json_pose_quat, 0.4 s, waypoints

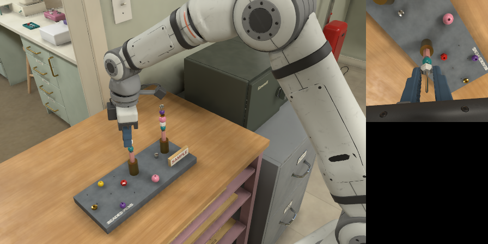R 579 263 150, 2 8 -100, -97 26 0, 17. Camera -66 443 688, 71 -38 -60, -49 -87 -2
{"arm": {"position": [0.579, 0.263, 0.150], "rotation": [0.034, -0.608, 0.792, 0.026], "gripper": 0.017}}

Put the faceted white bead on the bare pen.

{"arm": {"position": [0.579, 0.263, 0.142], "gripper": 0.013}}
